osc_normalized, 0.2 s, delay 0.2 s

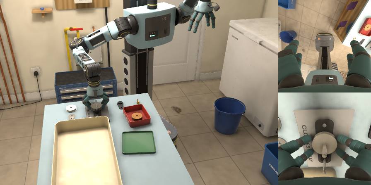R 297 -540 35, 0 0 -100, 38 92 0, 52, tips 19 -35 118, 19 34 118, -19 35 119, -19 -34 118. L 475 2 421, 0 0 -100, 0 -100 0, 112, tips 19 66 131, 19 -66 131, -19 -66 131, -19 66 131. Base. Camera 1440 -1035 859, -71 48 -52, 56 83 0

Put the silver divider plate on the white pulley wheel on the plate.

[-0.005, -0.028, 0.104, 0.000, 0.000, 0.000, 0.26, 0.000, 0.041, -0.032, 0.000, -0.045, -0.040, 0.000, -0.044, -0.035, 0.000, 0.043, -0.034, 0.000, 0.000, 0.000, 0.000, 0.000, 0.000, -1.00, 0.000, 0.000, 0.000, 0.000, 0.000, 0.000, 0.000, 0.000, 0.000, 0.000, 0.000, 0.000, 0.000, 0.000, 0.000]
